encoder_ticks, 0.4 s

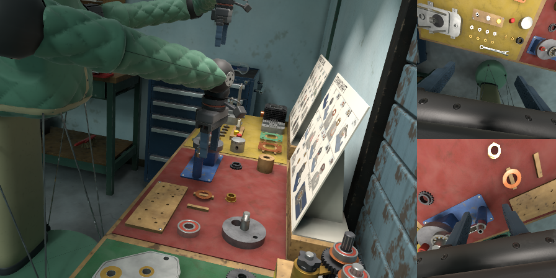R joints 101 52 -110 114 -88 77 -105, 708 -235 108, 0 0 -100, -25 -97 0, 57. L joints 108 55 -87 120 -73 100 -113, 634 225 362, 0 0 -100, 0 -100 0, 110. Torso joints 688. Base. Camera 847 -1135 475, -15 93 -35, 97 20 11
3197,2635,801,3345,1041,2922,858,57,3272,2669,1058,3410,1220,3182,762,110,688,0,0,2048

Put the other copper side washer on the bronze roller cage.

3160,2686,780,3313,1006,2896,797,57,3270,2669,1057,3410,1218,3181,761,110,690,0,0,2048
